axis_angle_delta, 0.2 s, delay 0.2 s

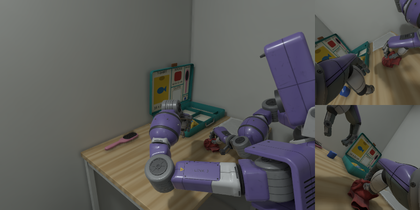R 547 -8 56, 66 -13 -74, 73 -14 67, 2, tips 15 40 123, 21 57 125, 4 57 125, -13 53 122. L 583 142 123, 10 -14 -98, -57 81 -17, 39, tips 15 -20 124, 21 -74 125, 4 -74 125, -13 -75 122. Base. Camera -159 661 581, 85 -42 -33, -45 -89 -2

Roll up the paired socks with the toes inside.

right position: -0.5 0.2 -0.2; gripper: 0.0; thumb: 0.0 0.5 -0.2; index: 0.0 -0.5 -0.1; middle: 0.0 -0.2 -0.1; ring: 0.0 0.1 0.0
left position: 0.0 0.0 0.0; gripper: 4.0; thumb: 0.0 0.0 0.0; index: 0.0 0.1 0.0; middle: 0.0 0.0 0.0; ring: 0.0 0.0 0.0
base: 0.0 0.0 0.0
